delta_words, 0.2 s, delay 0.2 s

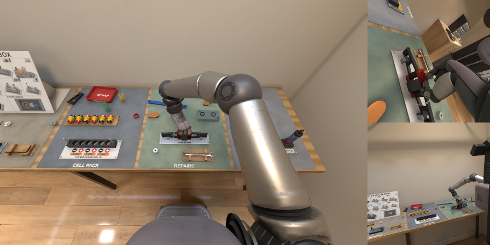R 4 550 322, 1 100 0, 50 -1 -87, 2, tips 13 28 90, 15 47 92, 6 38 53, -8 36 47. Base. Head 0 56. Camera 620, 0 83 56, 100 0 0

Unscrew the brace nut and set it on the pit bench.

R left 3 up 1 cw 22 tipleft 1 open 6t500496500i499506500m500500504r500499503 B500500500 E500499
